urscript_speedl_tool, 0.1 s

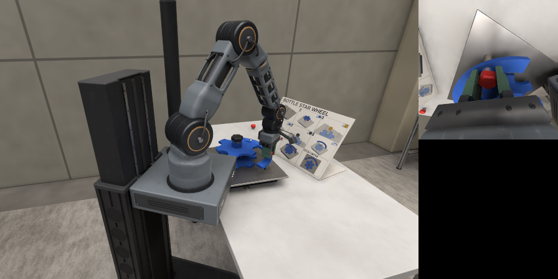R 253 477 881, 0 100 0, -60 0 -80, 30. Base. Camera 607, 0 42 91, 100 0 0

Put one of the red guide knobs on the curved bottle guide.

speedl(in_tool([-0.002, -0.003, 0.000, 0.00, 0.01, 2.20]), a=5)
rq_move(200)
set_base([0.000, 0.000, 0.00])
